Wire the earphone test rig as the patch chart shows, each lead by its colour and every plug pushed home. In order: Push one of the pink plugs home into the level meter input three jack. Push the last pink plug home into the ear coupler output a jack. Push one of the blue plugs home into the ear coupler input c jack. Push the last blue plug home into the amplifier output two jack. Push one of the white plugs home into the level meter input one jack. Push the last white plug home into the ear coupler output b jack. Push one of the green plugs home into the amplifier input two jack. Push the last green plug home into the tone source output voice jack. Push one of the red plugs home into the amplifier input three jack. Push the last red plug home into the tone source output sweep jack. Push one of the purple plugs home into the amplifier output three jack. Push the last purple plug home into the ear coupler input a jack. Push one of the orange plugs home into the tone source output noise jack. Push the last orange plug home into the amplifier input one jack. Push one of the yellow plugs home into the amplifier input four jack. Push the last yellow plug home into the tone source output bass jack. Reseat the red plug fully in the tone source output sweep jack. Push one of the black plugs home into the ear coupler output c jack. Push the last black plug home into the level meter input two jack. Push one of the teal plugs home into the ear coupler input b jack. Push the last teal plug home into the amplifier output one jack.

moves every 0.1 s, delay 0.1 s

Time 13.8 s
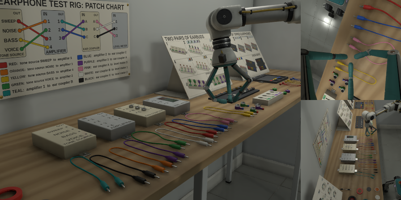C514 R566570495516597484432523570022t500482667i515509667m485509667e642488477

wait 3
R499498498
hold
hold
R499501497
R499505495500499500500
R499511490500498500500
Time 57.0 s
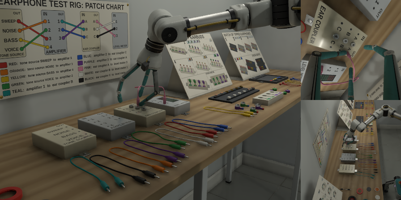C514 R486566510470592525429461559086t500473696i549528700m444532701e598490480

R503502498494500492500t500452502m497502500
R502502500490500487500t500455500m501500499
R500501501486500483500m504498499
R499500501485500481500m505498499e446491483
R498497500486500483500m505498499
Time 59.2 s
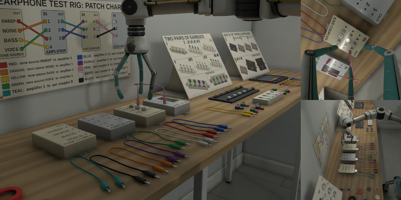C514 R487560509500600500423500564098t500444700i548528700m452528699e572484471

R501491498m499501500
R500491498
R500491498
R500491498
R500491499
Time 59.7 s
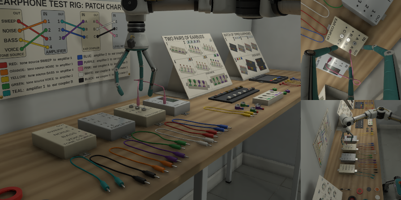C514 R487558509500600500423500564099t500444700i548528700m452528700e572483471

R501491499
R501491499
R501491498
R500491498
R500491498
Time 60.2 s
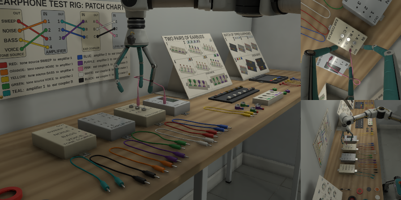C514 R487555509500600500423500564099t500444700i548528700m452528700e572482470

R500490498
R500490498
R500490498
R500491498
R501491498
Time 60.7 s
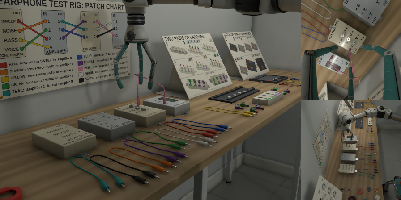C514 R487551509500600500423500564099t500444700i548528700m452528700e571480470

R501491498
R501491499m499502500
R501492499
R500494498
hold
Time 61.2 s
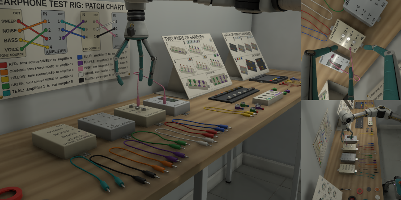C514 R487549509500600499423500564099t500444700i548528700m451529700e571479470

Rm499500500
hold
hold
R501494499t500506500i495497500m505497500
R501487499t500511500i490494500m510495500
R501477498t500512500i490494500m510494500e496488495
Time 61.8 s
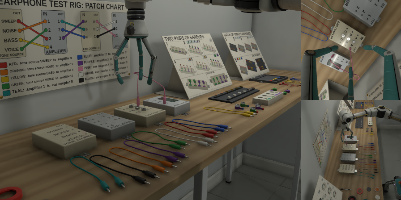C514 R487548509500600500423500564093t500448700i546526700m454527700e571479470

R502467497t500512488i490494489m510494491e495486495
R508461495t500512476i490494477m510494479e501482498
R515459492500499499500t500512471i490494471m510494470e510484501
R528465487499499498500t500511481i491495480m509495478e524485508
R540472481498498497500t500511492i491495491m509495490e537488513
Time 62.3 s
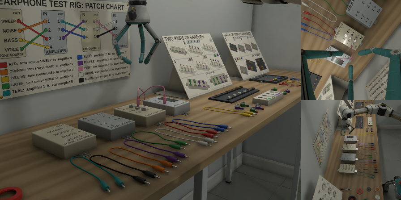C514 R491534507501600500423501564045t500472669i525514670m475514670e575472470

R552482477497498496500t500509499i492495498m509495498e549492517
R559488474496497495500t500505500i495497500m505498500e556495517
R564493471496497495500t500504500i496498500m505498500e559497515
R565495470496497495500t500505497i495497497m505497497
R564498470496497494500t500502500i498499500m502499500
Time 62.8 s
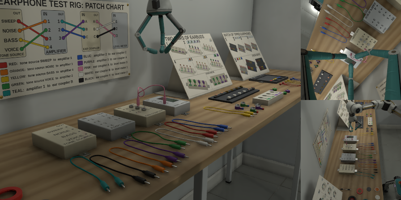C514 R510529499506600496421507561025t500482668i516509668m484510668e592469475

R562502471495497494500
R557512474
R550522477496498495500
R544533479497498496500e539518504
R538543482497498496500e534520503
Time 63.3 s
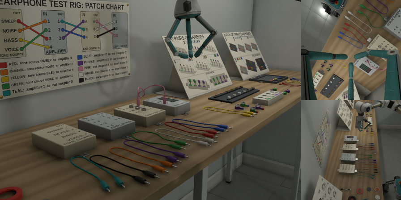C514 R534533489512599492420514558022t500483668i515509668m485509668e614472478

R534551484e531522502
R531555485497499497500e529522501
R530556485
R529555485498499498500
R528552485498499498500
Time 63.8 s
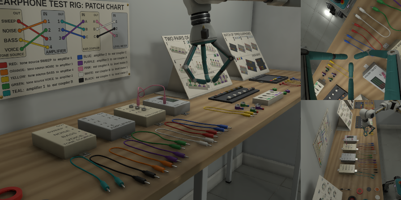C514 R548555482516598489419519556022t500483668i515509668m485509668e628481479

R524545488499499498500
R519534491499499498500
R513523492
R508513495
hold
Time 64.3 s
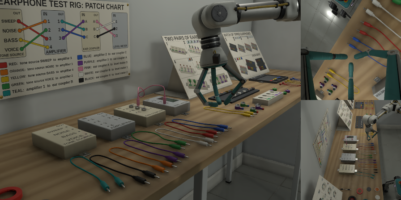C514 R555569479518598488419522555022t500483668i515509668m485509668e633486479

hold
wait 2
R500502497
R500505495
R501512491500499500500
R501517487
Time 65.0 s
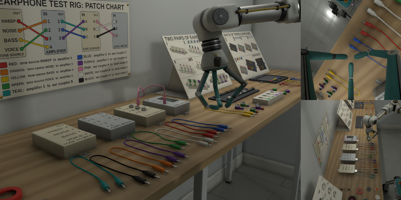C514 R556571478518598488419522555022t500483668i515509668m485509668e633487479

R501522484
R501525483
R501525485e498506501
R501523489
R500518493
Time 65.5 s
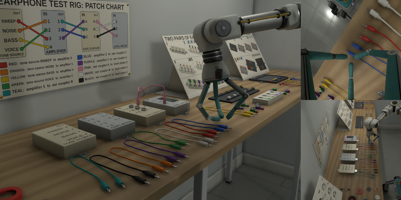C514 R556580473519597488419522554022t500483668i515509668m485509668e633490479

R500513496
R500509497
R501506498
hold
R501505499i502500501
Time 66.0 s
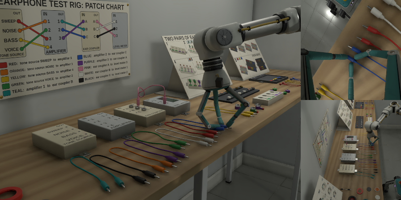C514 R556584472518598488419522554021t500483667i514509667m485509668e632491479

hold
hold
Rt500499501i498498501m503498500
Ri497498501m504497500
Rt500499501i497498501m504497500
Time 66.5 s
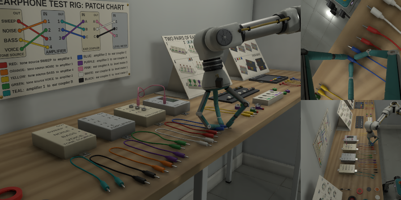C514 R556584472518598488419522554020t500482666i513508667m486508668e632491479

Rt500498502i496498501m504497500
Ri496498501m504498500
Rt500500501i499499499m501500499
Rt500503499i497498497m504499497
hold
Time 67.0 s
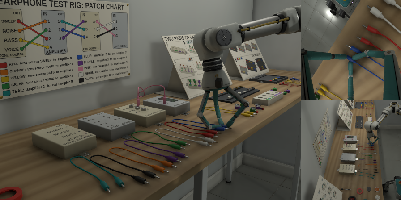C514 R556584472518598488419522554015t500481666i510506667m490505668e632491479

Rm504498498
hold
hold
R501501499
R501498499
R501492498
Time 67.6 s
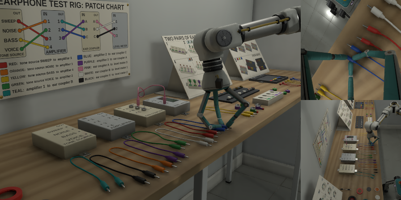C514 R556585472518598488419522554014t500482665i510506666m490505666e632491479

R500484498500502500500
R499471497501506500500i496498499m504498498
R498459497501510501500t500502500i495498498m505498498
R497449496502515501500t500503499
R496442495502519501500i494497497m506498497e509483497
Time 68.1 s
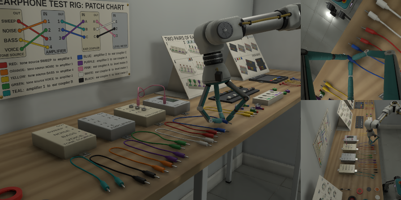C514 R556578472518598488421522558013t500483666i510505666m490504666e633490479

R495437494503523501500t500504498m507497496e509479496
R494433494503525501500t500505498i493496496
R495432494503526501500t500505497i492496495m508496495
R495432493503526501500t500506497i491496495m509496495
R494433494503526501500
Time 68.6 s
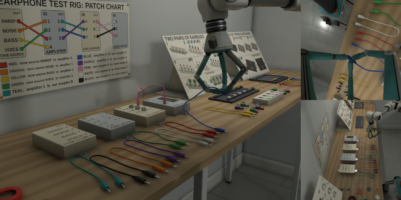C514 R554554470512598487441517579012t500484666i510505666m491504666e637482477

R494432494503526501500t500507496i490495494m510495494
R494432493503526501500i489495494m511495494e499478496
R495432493503525501500e499475495
R495435494502524501500t500508496i488494494m512494493e496475495
R495438494502523501500e496476495
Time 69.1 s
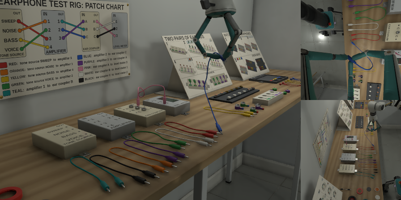C514 R551526468505599488476512596012t500484665i510505666m491504666e637471476

R496445494502521501500
R496453494502518501500
R497462495502515501500
R497468496502512501500
R498476497501509500500
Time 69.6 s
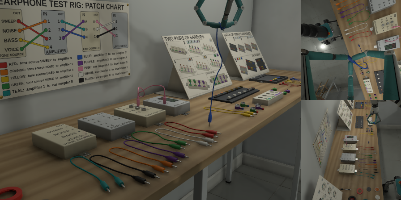C514 R549507467501600490499510600011t500484665i509505666m491504666e635465474

R499482497501506500500
R499489497
hold
hold
hold
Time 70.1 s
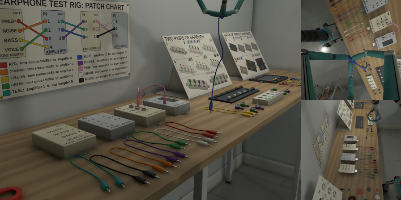C514 R548501466499600491508509599011t500484665i509505666m491504666e634462474

hold
hold
hold
hold
hold
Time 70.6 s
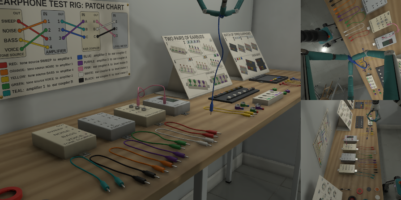C514 R548501466499600491508509599011t500484665i509505666m491504666e633462474

hold
hold
R500499495
R499501491
R499503485
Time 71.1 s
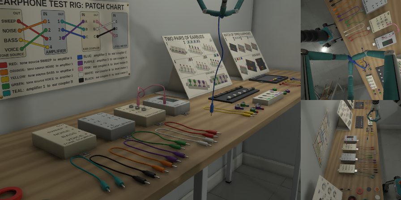C514 R548501466499600491508509599011t500484665i509505666m491504666e633462474

R498507480501500500500
R497513477503500500500
R495520478505500500500
R493528483507500500500e499503501
R491534490509500499500
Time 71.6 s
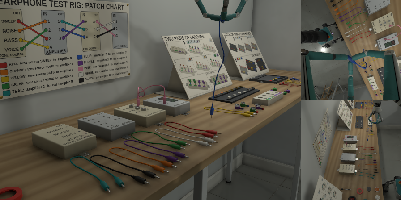C514 R547506459500600495508505600011t500484665i509505666m491504666e633462474

R489539497511500499500
R485542501513500499500
R479544506514500499500
R472544510515500499500
R466544514516500499500
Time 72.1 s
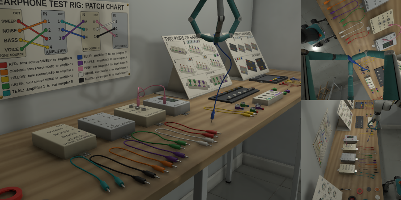C514 R541522460502599510508489599011t500484665i509505666m491504666e626464476

R461544516517500499500e459506505
R458544517517500500500e456508504
R457544518518500500500e452508502
R455542519517500500500
R454539520516500500500
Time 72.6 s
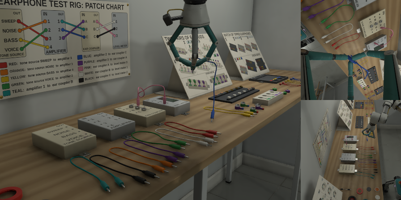C514 R526539469504595532508468594011t500484665i509505666m491504666e607466477

R451535521515500500500
R448531522513499500500
R446527522512499500500e446513490
R445524523511499500500
R447523523511500500500
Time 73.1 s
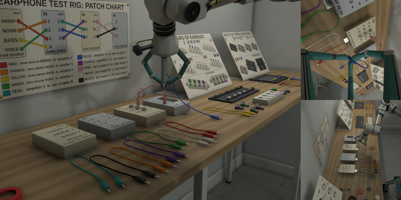C514 R508551478505588547508453588011t500484665i509505666m491504666e590471475

R451523523510500500500
R460525521508500500500
R470525518506499501500e473518491
R482524513504499501500t500508495i489495494m512495493
R491521508
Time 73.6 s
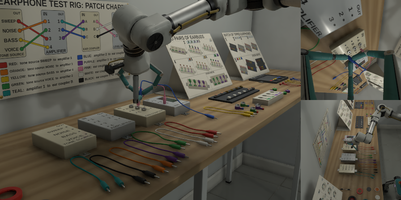C514 R490561488506582557507443582011t500484665i509505666m491504666e572477470

R497515504
R499510501
hold
R500502499
hold
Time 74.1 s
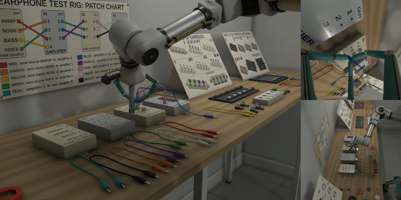C514 R488567490505581559507441581011t500484665i509505666m491504666e569481469

hold
hold
hold
R501499500
R501501503501500499500
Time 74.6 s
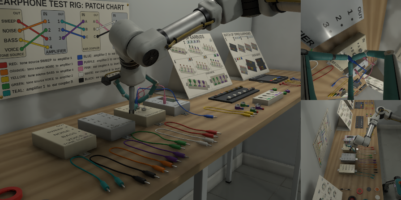C514 R488568490505581559507441581011t500484665i509505666m491504666e569481469

R501503505
R501505506502500499500
R501505503
R501506500
R500504496
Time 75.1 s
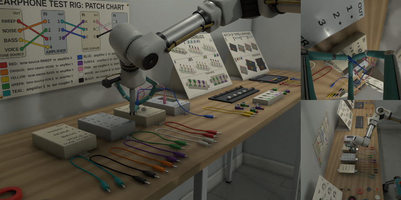C514 R488570492506580560507440580011t500484665i509505666m491504666e569482469

R500503493
R500503491
R499501490
R499501490t500506497i488495494m512494493
R499503491i489494494
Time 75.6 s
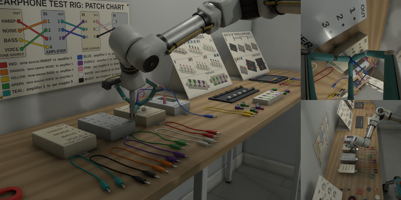C514 R488570491505580560507440579007t500491661i509504665m491504665e569483469

R500507494t500500501
R500510496
R501509497
Rm511495495e498502499
hold
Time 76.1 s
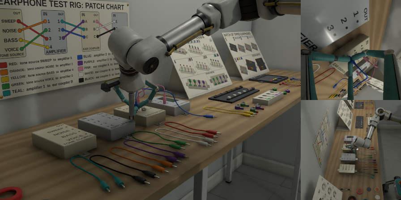C514 R488572489505580560507440579006t500491661i510503665m491503665e568484469

hold
hold
R500499499
hold
Rm511496495
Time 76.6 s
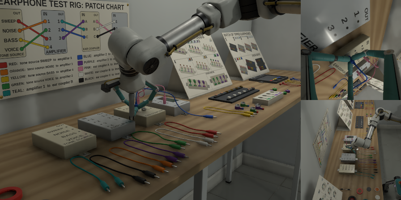C514 R488572489505580560507440580006t500491662i510503665m491503665e567483468

Ri489497495
Rt500501499
hold
hold
hold
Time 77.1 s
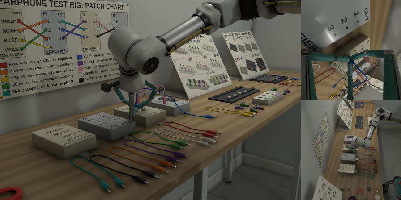C514 R488572489505580560507440580006t500491661i510502665m491503665e567483468

hold
hold
R500500499
hold
hold
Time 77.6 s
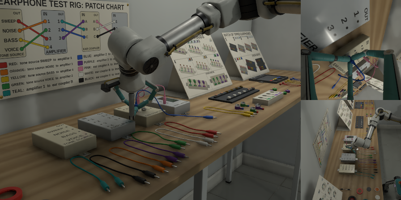C514 R488572489505580560507440580006t500491661i510502665m491503665e567483468

R500501499
R501502499m512497494
hold
R501503499
hold
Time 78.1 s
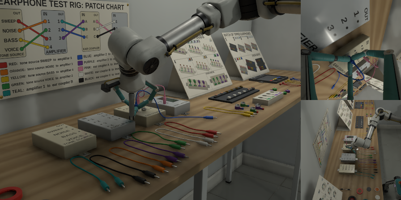C514 R488572489505580560507440579006t500491661i510503665m491503665e568483468

hold
hold
R501502499
R500501499
R499500500
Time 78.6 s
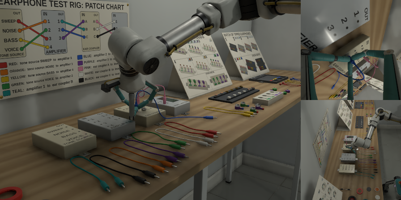C514 R488572489505580560507440580006t500491661i510503665m491503665e568484468

hold
R498500500
R497500499i489497496
hold
hold
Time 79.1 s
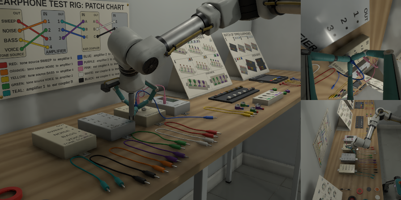C514 R487572489505580560507440580006t500491661i509502665m491503665e567484468

hold
R499500499m513497494
R500500499
R501501499
R502502499
R502503499m513498494
R502504499
hold
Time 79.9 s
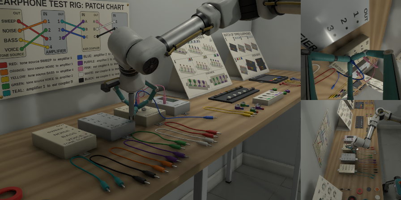C514 R487572489505580560507440579006t500491661i509502665m491503665e567484468

R501504499500501500500m513497494
hold
hold
R501503499500500500500t500500501i489497495
hold
hold
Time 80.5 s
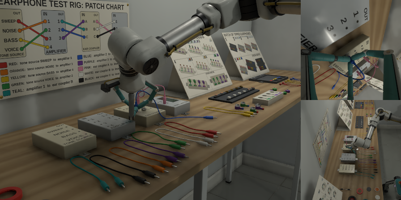C514 R487572489505580560508440579006t500492661i509503665m491503665e567484468

R501502500
R501501499
hold
R501501498
R501503497
R501504497
R501505498
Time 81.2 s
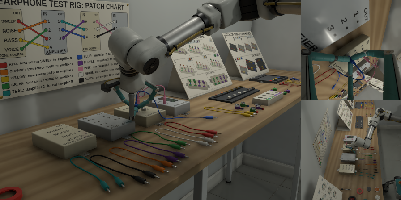C514 R487572489505580560508440579006t500491662i509503665m491503665e568484469

R501506498
Ri489496495m511495495
hold
hold
R501504498
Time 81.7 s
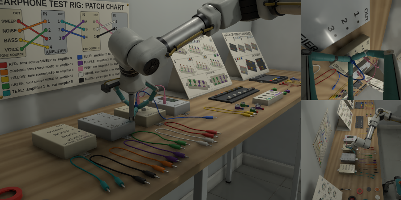C514 R487572489505580560508440579006t500492662i509503665m491504665e568484469

hold
R501503498
R501503497
R501505497
R500506497
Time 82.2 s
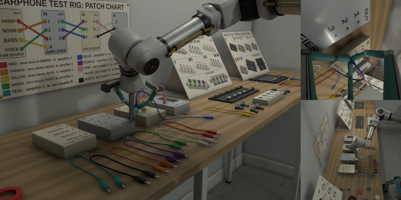C514 R487572489505580560508440579006t500491662i509503665m491503665e568484469

R500507497
R501508497m512495495
hold
hold
hold
